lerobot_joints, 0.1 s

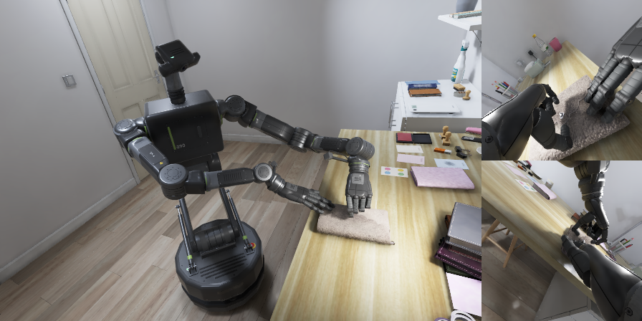R joints 76 -20 -95 64 -146 44 -130, 447 334 -4, 13 18 -97, 58 78 22, 28, tips 56 104 74, 26 140 101, 4 153 102, -18 145 98, -39 119 90. L joints 40 50 -8 71 85 -72 -53, 574 434 37, 16 -14 -98, -74 64 -21, 29, tips 16 -16 107, 16 -78 107, 6 -44 74, -10 -40 66, -21 -39 60. Torso joints 191. Camera 1098 -30 634, -86 20 -47, 31 94 -15
{"right_j1.pos": 76.4, "right_j2.pos": -20.0, "right_j3.pos": -95.4, "right_j4.pos": 63.7, "right_j5.pos": -146.3, "right_j6.pos": 43.9, "right_j7.pos": -129.9, "right_grip.pos": 29, "right_thumb_x.pos": 56.0, "right_thumb_y.pos": 103.6, "right_thumb_z.pos": 74.2, "right_index_x.pos": 26.2, "right_index_y.pos": 140.2, "right_index_z.pos": 101.1, "right_middle_x.pos": 4.0, "right_middle_y.pos": 153.2, "right_middle_z.pos": 102.1, "right_ring_x.pos": -17.6, "right_ring_y.pos": 145.2, "right_ring_z.pos": 97.5, "right_little_x.pos": -39.1, "right_little_y.pos": 119.1, "right_little_z.pos": 89.9, "left_j1.pos": 40.5, "left_j2.pos": 49.5, "left_j3.pos": -7.6, "left_j4.pos": 71.0, "left_j5.pos": 85.0, "left_j6.pos": -71.7, "left_j7.pos": -52.7, "left_grip.pos": 31, "left_thumb_x.pos": 15.7, "left_thumb_y.pos": -16.5, "left_thumb_z.pos": 106.9, "left_index_x.pos": 15.9, "left_index_y.pos": -78.0, "left_index_z.pos": 107.2, "left_middle_x.pos": 6.1, "left_middle_y.pos": -43.5, "left_middle_z.pos": 74.0, "left_ring_x.pos": -10.1, "left_ring_y.pos": -40.3, "left_ring_z.pos": 66.1, "left_little_x.pos": -21.3, "left_little_y.pos": -39.3, "left_little_z.pos": 59.7, "t1.pos": 190.8}

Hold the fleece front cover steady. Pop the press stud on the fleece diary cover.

{"right_j1.pos": 72.3, "right_j2.pos": -19.5, "right_j3.pos": -94.1, "right_j4.pos": 62.4, "right_j5.pos": -149.4, "right_j6.pos": 42.8, "right_j7.pos": -131.5, "right_grip.pos": 29, "right_thumb_x.pos": 55.3, "right_thumb_y.pos": 104.0, "right_thumb_z.pos": 74.3, "right_index_x.pos": 26.4, "right_index_y.pos": 142.7, "right_index_z.pos": 97.6, "right_middle_x.pos": 4.4, "right_middle_y.pos": 153.1, "right_middle_z.pos": 102.3, "right_ring_x.pos": -17.4, "right_ring_y.pos": 144.4, "right_ring_z.pos": 97.4, "right_little_x.pos": -40.1, "right_little_y.pos": 123.1, "right_little_z.pos": 84.9, "left_j1.pos": 40.4, "left_j2.pos": 48.7, "left_j3.pos": -7.9, "left_j4.pos": 69.9, "left_j5.pos": 84.7, "left_j6.pos": -70.9, "left_j7.pos": -53.7, "left_grip.pos": 31, "left_thumb_x.pos": 15.3, "left_thumb_y.pos": -15.7, "left_thumb_z.pos": 107.0, "left_index_x.pos": 16.1, "left_index_y.pos": -78.2, "left_index_z.pos": 107.0, "left_middle_x.pos": 6.1, "left_middle_y.pos": -43.5, "left_middle_z.pos": 74.1, "left_ring_x.pos": -10.1, "left_ring_y.pos": -40.3, "left_ring_z.pos": 66.1, "left_little_x.pos": -21.0, "left_little_y.pos": -39.3, "left_little_z.pos": 59.8, "t1.pos": 190.8}
